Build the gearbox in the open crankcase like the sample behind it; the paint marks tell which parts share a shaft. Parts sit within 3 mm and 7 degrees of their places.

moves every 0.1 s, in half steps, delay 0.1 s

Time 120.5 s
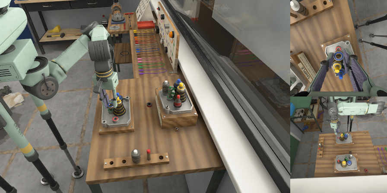C540 R465631408500600499403500525028e435591491

R514472595e419490543
R510494580e435500533
R510518562e443498526
R506530538e462496515
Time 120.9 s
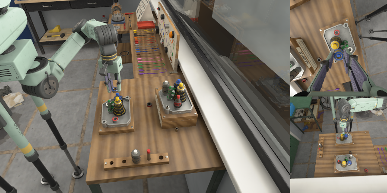C540 R468629426500600500403500525028e420590499

R502528514
R501518503
R500506500
hold
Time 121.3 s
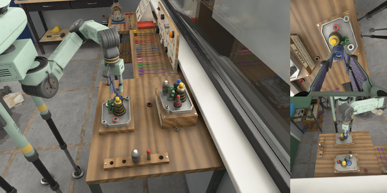C540 R468633428500600500403500525028e418591500

hold
R500502500
R500506500
R502508501
R502508501
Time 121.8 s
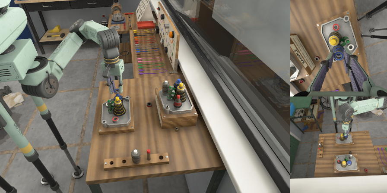C540 R468634428500600500403500525028e418591500

R501508498
R501510498
R500510500
R499508502
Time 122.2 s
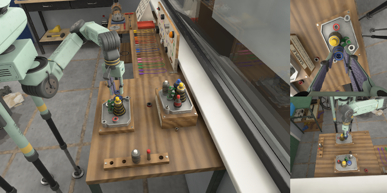C540 R468636428500600500403500525028e418592501

R500506500
hold
hold
hold
R500500500
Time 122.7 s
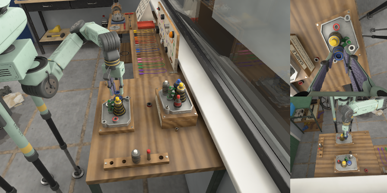C540 R468636428500600500403500525028e418593501

hold
hold
hold
R500500500500500500510
R500500500500500500507
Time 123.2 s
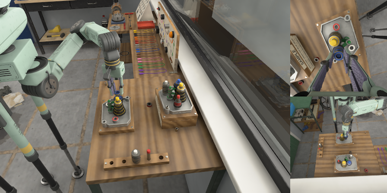C540 R468636428500600500403500525030e418592501

hold
hold
R500498500
R499492502
R497486501
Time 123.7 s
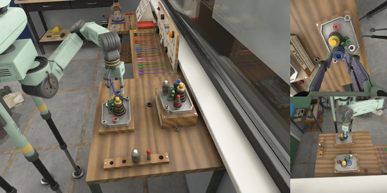C540 R468636428500600500403500525036e418592501

R498488499
R500494500
hold
hold
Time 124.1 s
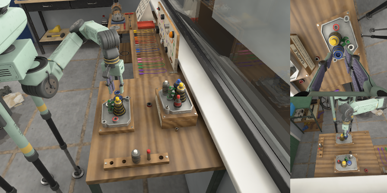C540 R468634428500600500403500525036e418591500

R500500500500500500483
hold
hold
hold
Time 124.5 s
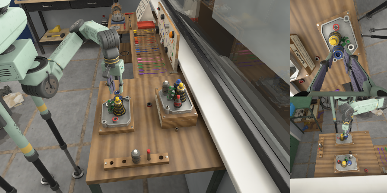C540 R468634428500600500403500525022e418591500

hold
hold
R500502500
R500510500
R500516500
